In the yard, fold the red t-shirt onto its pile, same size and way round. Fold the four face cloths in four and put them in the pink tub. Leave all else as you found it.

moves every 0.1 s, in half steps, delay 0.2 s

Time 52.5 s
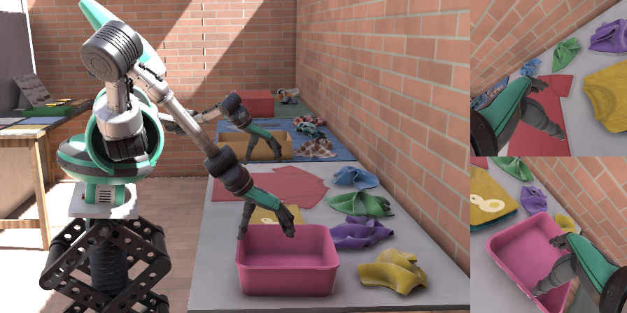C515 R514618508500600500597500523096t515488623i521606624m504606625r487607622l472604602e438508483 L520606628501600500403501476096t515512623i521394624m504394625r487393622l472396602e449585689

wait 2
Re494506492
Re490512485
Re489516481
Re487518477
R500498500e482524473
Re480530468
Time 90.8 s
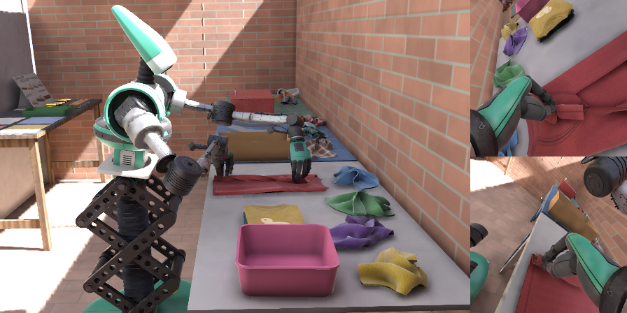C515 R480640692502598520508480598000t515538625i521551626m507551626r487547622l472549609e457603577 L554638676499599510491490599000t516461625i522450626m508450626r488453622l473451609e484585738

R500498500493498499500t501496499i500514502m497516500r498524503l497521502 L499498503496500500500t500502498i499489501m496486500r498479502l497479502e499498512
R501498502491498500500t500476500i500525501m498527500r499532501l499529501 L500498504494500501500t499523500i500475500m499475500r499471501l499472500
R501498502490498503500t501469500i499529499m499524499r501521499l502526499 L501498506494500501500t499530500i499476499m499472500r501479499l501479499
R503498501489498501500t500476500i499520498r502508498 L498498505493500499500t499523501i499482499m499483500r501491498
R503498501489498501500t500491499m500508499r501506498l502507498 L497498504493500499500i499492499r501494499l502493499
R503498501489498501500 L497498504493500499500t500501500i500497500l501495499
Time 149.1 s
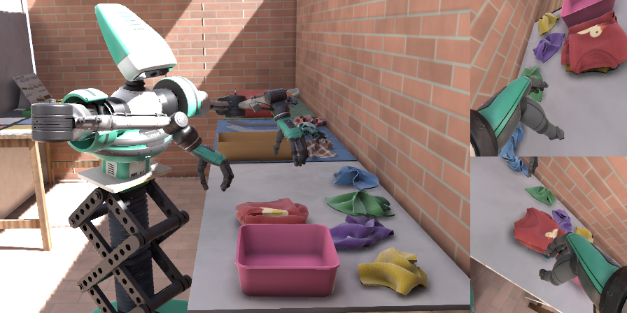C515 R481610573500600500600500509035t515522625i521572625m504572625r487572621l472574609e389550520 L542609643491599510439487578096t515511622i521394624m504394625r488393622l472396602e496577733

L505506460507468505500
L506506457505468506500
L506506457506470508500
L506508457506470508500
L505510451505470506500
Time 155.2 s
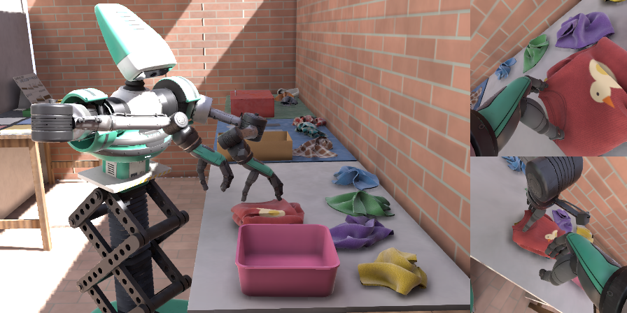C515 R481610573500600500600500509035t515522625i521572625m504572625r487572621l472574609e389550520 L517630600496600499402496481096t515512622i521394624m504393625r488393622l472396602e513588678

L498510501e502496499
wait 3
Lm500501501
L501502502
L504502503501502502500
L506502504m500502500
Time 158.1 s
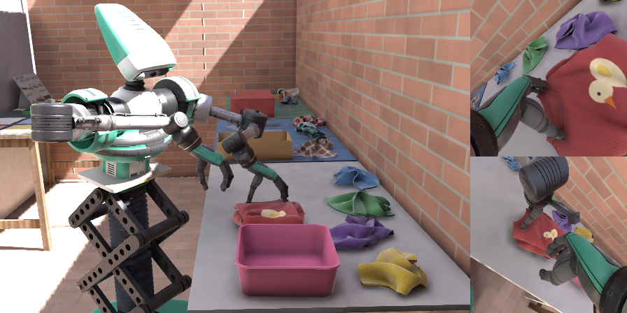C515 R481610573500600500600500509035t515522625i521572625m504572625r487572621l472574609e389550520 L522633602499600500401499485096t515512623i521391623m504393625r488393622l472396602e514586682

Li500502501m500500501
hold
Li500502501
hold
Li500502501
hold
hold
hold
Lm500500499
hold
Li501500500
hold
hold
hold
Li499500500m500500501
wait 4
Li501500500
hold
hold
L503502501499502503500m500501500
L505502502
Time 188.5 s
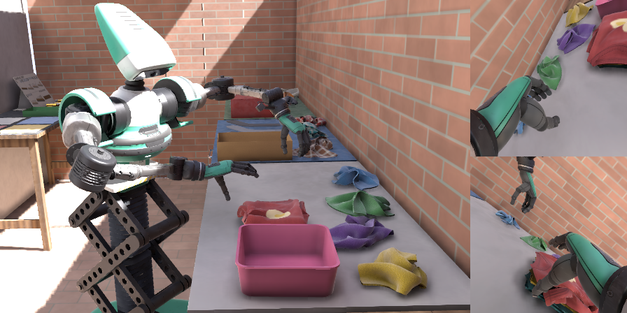C515 R501622607563577512576436514096t515488623i521604625m504606626r487607622l472604603e409580526 L549607658500600500423500564050t515486625i522421625m504420625r488420622l472418609e484560745

R500482522497498517500
R499490512
R499494503500500504500
hold
R500498500
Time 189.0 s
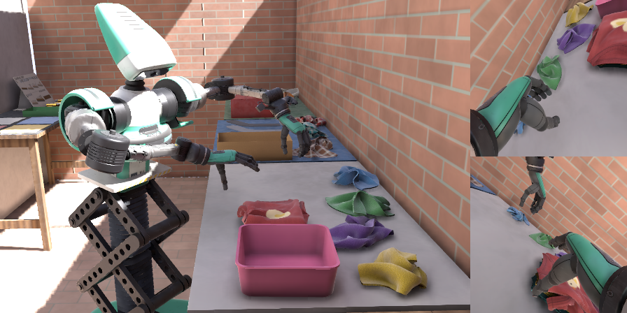C515 R500617613549586511584449518096t515488623i521604625m504606626r487607622l472604603e418570528 L549607658500600500423500564050t515486625i522421625m504420625r488420622l472418609e484560745

R503500501t500505502i500498501m500498500r500497500l500498501 Lt500498500i499502500m500502500r500502500l500502500
R513492500498496501500t500511502i500492501m500492500r500492500l500494503 L506502499t500497500m500501500r500505500l500505500
R528482498497490504500t500515501i500488500m500489499r500488500l500490505 L512506497500502500500t501485498i499507499m500504499
R541472493496484506500i500489500m500489500r500489500l500489504e511448504 L520510495499504498500t500496500i500504500m500504500
R550468489498482510500t500507500i500490500m500488500r500489500l500495502e512434507 L525512492499506498500t500490498i500506499m500504499
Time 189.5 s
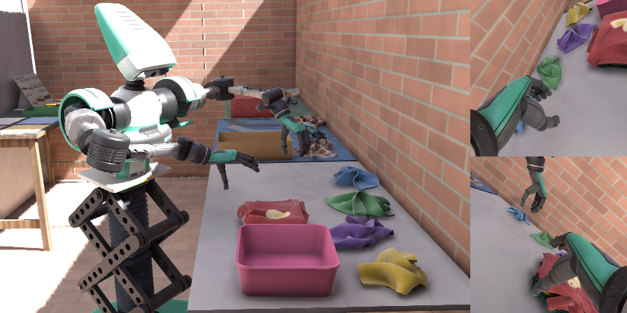C515 R501617613548587511585451519095t515492624i521601626m504603626r487603622l472600605e418569529 L550608658500600500423500564048t515484625i521422625m504422625r488422622l472421609e485560745

R556462486498480510500i500495500m500489500r500490500l500497501e516428514 L531516490499506498500t499505500i501499500m500501500
R557460485496480511500t499502498i500496500m500495500r500496500l500497500e517418521 L532518489497506499500
R555460480496482511500t500499500i500500499r500496500e517408530 L531522487497506499500t499506501i500498501
R554458478495482509500t500513500i500492500m500496500l500498500e517394543 L533520486498504496500t500502501e511506490
R546464475497484508500t500503500i500498500m500498500e515386559 L531522487498504496500e521514483
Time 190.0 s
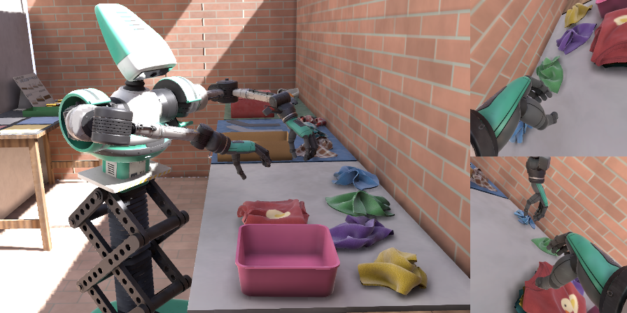C515 R514609610539591516584458534067t515504625i521586626m504586625r487587622l473589609e422553531 L557611656501600499427501568038t515479624i521426625m504426625r488425622l472423609e489563742

R540468476497486508500e517376585 L528520489
R532476478496490506500t500498500 L522518490500502500500
R526474481497496504500t500499500 L517510494499502498500
R514484487499498503500 L509506496
hold
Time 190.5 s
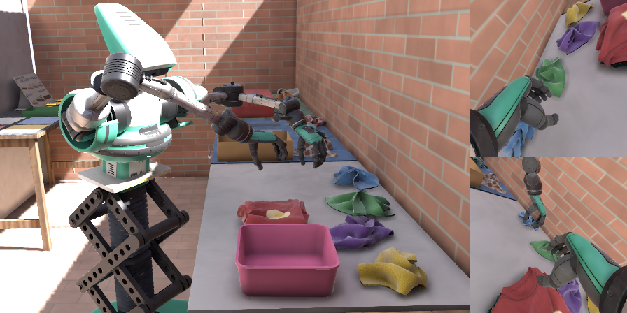C515 R525600605531594518581465546060t515509625i521584625m504584625r487585622l473587609e426523549 L564617652502600498429503570040t515481625i521426626m504425625r488425622l472423609e494566737

hold
hold
R499500498
R497500499 L500500500
R496500497500502500500 L501498497 B500500502
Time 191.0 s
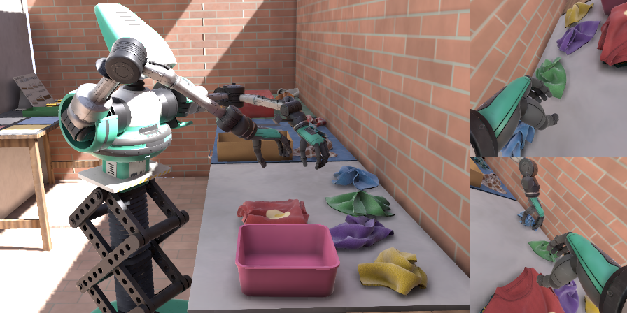C515 R527597603530594518581466547060t515509625i521584625m504584625r487585622l473587609e427517558 L566618652502600497429504571040t515481625i521426626m504425625r488425622l472423609e495567736

R496500495 L499498494500502500500 B501500504
R497500493500502500500 L499498489 B501499506
R496498491500502500500 L499500485500502500500 B501499507
R495498489500504500500 L500500482500504500500 B501499508
R493498486 L499498480500504500500 B501499509
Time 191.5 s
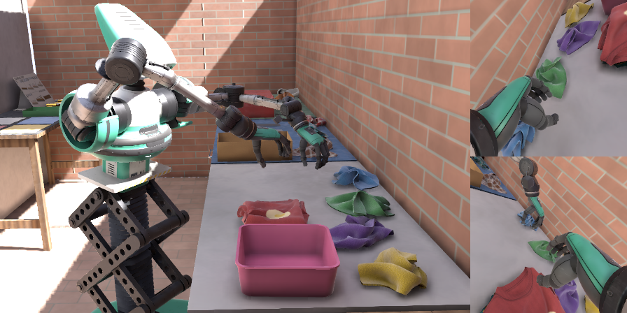C515 R527597603529594517581466547060t515509625i521584625m504584625r487585622l473587609e427517556 L566617652502600497429504570040t515481625i521426626m504425625r488425622l472423609e495567736

R490502485500504500500 L498500479500504500500 B501499511
R489500483500506500500 L499500476500506500500 B502499513
R490498480500506500500 L500498473500506500500 B502498514
R490500478500506500500 L500498469500506500500 B502498515
R488500475500506500500 L498498468500506500500 B502498517
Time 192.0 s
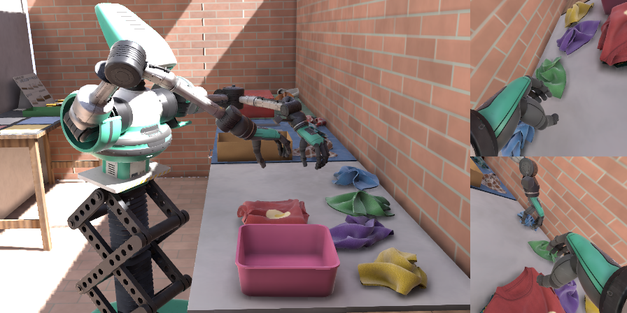C515 R527597603530594517581466547060t515509625i521584625m504584625r487585622l473587609e428519551 L566618652502600497429503571040t515481625i521426626m504425625r488425622l472423609e495569736

R486498476500508500500 L499498465499508498500 B503498518
R487498477500508500500 L500500464499508498500 B503497519
R485500474500508500500 L499500461500508500500 B503498520
R484500472500508500500 L498500459500508500500e520502477 B502498522
R483498470500508500500 L498498459500508500500 B503498522
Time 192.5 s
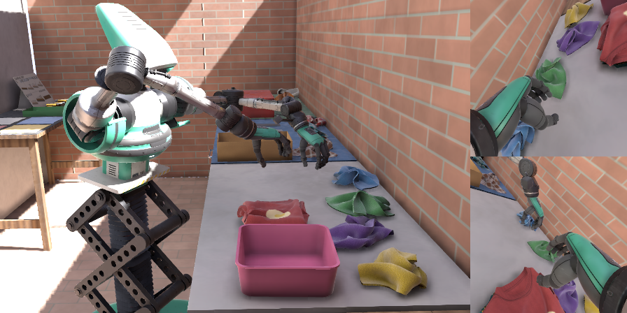C515 R527597602530594517582466547060t515509625i521584625m504584625r487585622l473587609e430523543 L566617652503600497429504571040t515481625i521426626m504425625r488425622l472423609e494571735

R483498470500508500500 L498498459500508500500 B503497523
R484500468500508500500 L498500454500510500500 B503497523
R483502466500510500500 L500500453500510500500 B503497524
R482498467500510500500 L499498452500510500500 B504497525
R482498467498510501500 L500500453500510500500 B503497525
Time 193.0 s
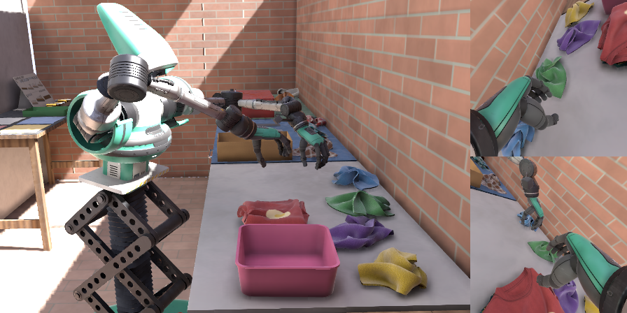C515 R527597603530594518581465547060t515509625i521584625m504584625r487585622l473587609e433527534 L566618652502600498429503570040t515481625i521426626m504425625r488425622l472423609e492573734

R482500467498510501500 L499500452500510500500 B503497525
R480500468500510500500 L499500452499510498500 B503497526
R482500467500510500500 L498498450499510498500 B504497526
R483500464500510500500 L498500450500510500500 B504497526
R483500464500510500500 L499500452500510500500 B504497525
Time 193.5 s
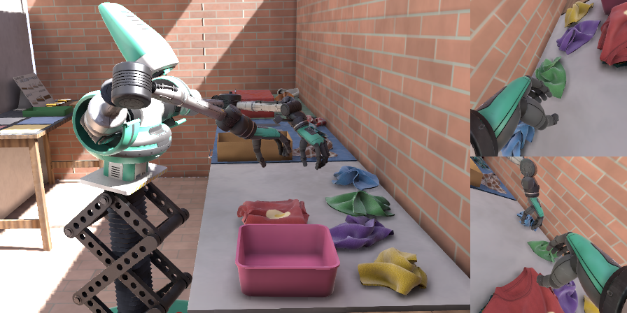C515 R527597603530594517581466547060t515509625i521584625m504584625r487585622l473587609e436531527 L566617652502600498429503570040t515481625i521426626m504425625r488425622l472423609e491575733

R483500466500510500500e471504481 L499500452500510500500 B503497525
R482500467498510501500 L499498452500510500500 B503497525
R481498469500510500500 L498498454500510500500 B503497525
R482500467500510500500 L498500454499510498500 B503498525
R484500468500508500500 L500500453499508498500e519498475 B503498524
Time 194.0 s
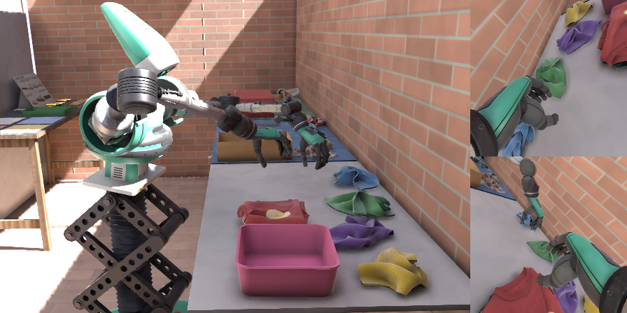C515 R527597603530594517581465547060t515509625i521584625m504584625r487585622l473587609e440533522 L566617652502600498429503570040t515481625i521426626m504425625r488425622l472423609e489577730

R485498469498508501500 L499500456500508500500 B504497523
R483498470498508501500 L500498458500508500500 B503497523
R483500470500508500500 L499498456500510500500 B503498522
R484500472500510500500 L499498461500508500500 B503498521
R486500476500508500500 L499498465500508500500 B503497519
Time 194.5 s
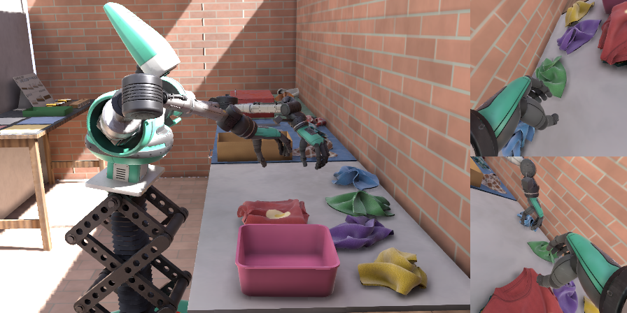C515 R527597603530594517581466548060t515509625i521584625m504584625r487585622l473587609e444536518 L566618652502600498429503570040t515481625i521426626m504425625r488425622l472423609e487577729

R488500475500508500500 L500500464500508500500 B502498519
R488500475500506500500e476504487 L499498465499506498500 B502498517
R488498479500506500500 L499498471499506498500 B502498516
R489498483498506501500 L498500472500506500500 B502498515
R491500482498506501500 L498502474500506500500 B502499514
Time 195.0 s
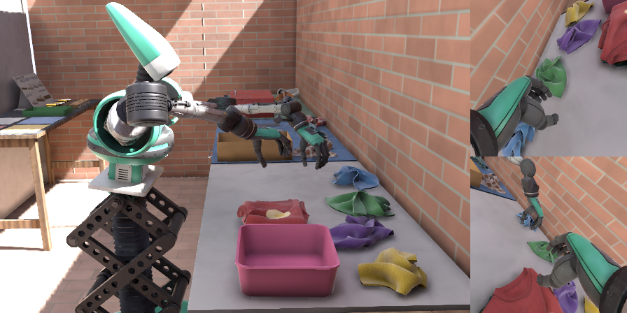C515 R527598603530594518581465547060t515509625i521584625m504584625r487585622l473587609e447540515 L566617652502600498429503570040t515481625i521426626m504425625r488425622l472423609e486578727

R492500484500504500500 L500500478 B502499512
R493500486500504500500 L502498481500504500500 B502499511
R493498486500504500500 L500498482500504500500 B501499509
R495498489 L499498485 B501499508
R494500492500502500500 L497500488500502500500 B501499506
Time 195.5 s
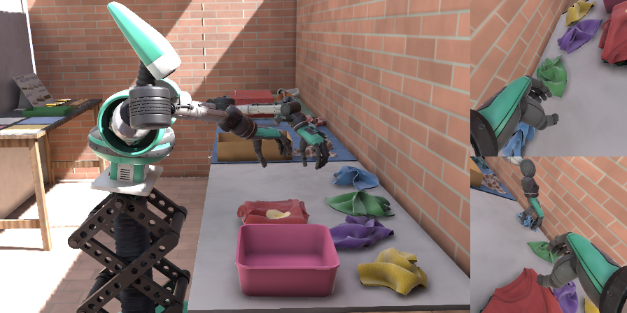C515 R527598604530594517581465548060t515509625i521584625m504584625r487585622l473587609e449542513 L566618653502600498429503570040t515481625i521426626m504425625r488425622l472423609e485579726

R496500495 L498498492 B501499505
R498500496 L500500496500502500500
L501498497 B500500502
hold
hold
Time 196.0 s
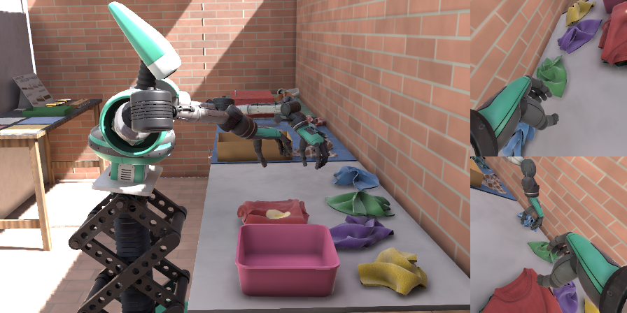C515 R527598603530594518581466548060t515509625i521584625m504584625r487585622l473587609e450543512 L566618653502600498429503570040t515481625i521426626m504425625r488425622l472423609e484579726

hold
L512504488t500498500i500502500m500501501r500502500l500501500
L524510477t500497499m500500501l500502500
L534518465500502500500t501492499i500504499m500502500
L540524463t500499500i500501500
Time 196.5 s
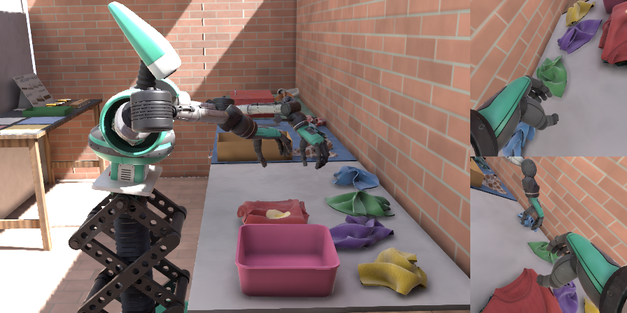C515 R527597604530594518581466548060t515509625i521584625m504584625r487585622l473587609e450543512 L567618652502600498429503570040t515480625i521426626m504425625r488425622l472423609e485579724

L541530460
L540534463
L535540467t500502500i500499500
L531542472
L526544476
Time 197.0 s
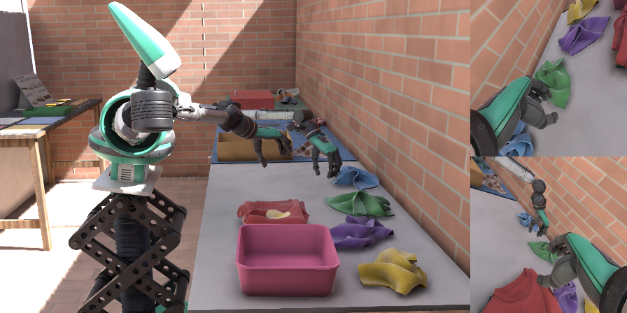C515 R527598604530594517581466548060t515509625i521584625m504584625r487585622l473587609e450543512 L577624643502600498429503571035t515478624i521428626m504427625r488427622l472425609e491580710

L521546479
L514546484499502498500
L509542491
L506534495
L503526496
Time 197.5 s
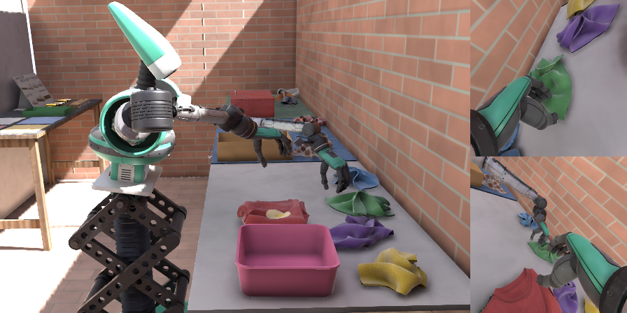C515 R527598604530594518581466548060t515509625i521584625m504584625r487585622l473587609e450543512 L583636637502600497430503571036t515479624i521428625m504427625r488427622l472425609e493584696

L502516499
L500506500
hold
hold
L500502500
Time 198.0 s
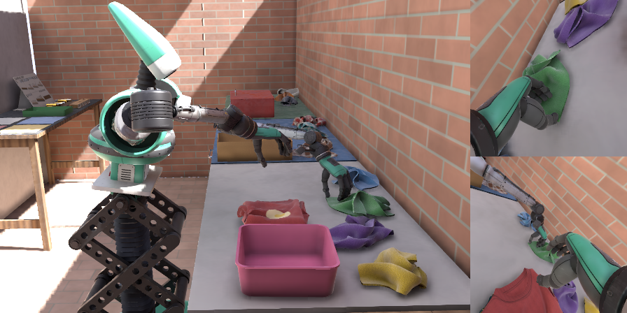C515 R527598604530594518581466548060t515509625i521584625m504584625r487585622l473587609e450543512 L584642636502600497430504571036t515479624i521428625m504427625r488427622l472425609e493586693

L500506500
L500510500
L500510500
hold
hold
hold
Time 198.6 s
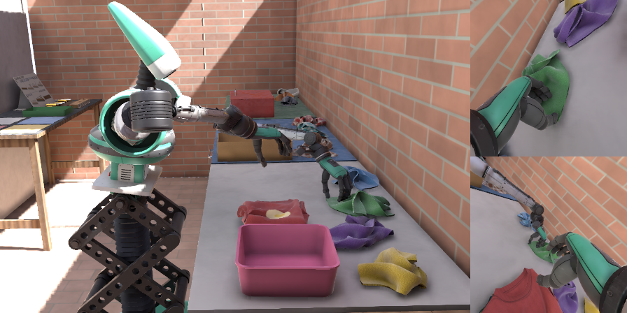C515 R527597604530594518581466548060t515509625i521584625m504584625r487585622l473587609e450543512 L584643636502600497430504571036t515479624i521428625m504427625r488427622l472425609e492586692

Lt500496500i500505500m500505500r500506500l500505500
L498506501
Li500505500r500506500l500505500
L501506502t500496500i500505500m500505500r500506500l500505500
Li500505500r500506500l500505500
Lt500496500i500506500m500505500r500506500l500505500
